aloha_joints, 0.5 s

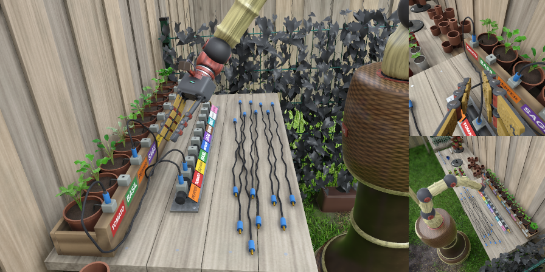R joints -7 16 61 65 92 37 51, 729 253 192, 43 65 -62, 84 -55 1, 22. Torso joints 312. Base. Camera 524 1026 579, 13 -88 -45, -99 -11 -7
[-0.122, 0.287, 1.056, 1.133, 1.605, 0.638, 0.886, 0.17, 0.312, 0.000, 0.000, 0.000]

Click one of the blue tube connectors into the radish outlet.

[0.000, 0.314, 0.699, 1.425, 0.693, 0.636, 1.436, 0.17, 0.312, 0.000, 0.000, -0.001]
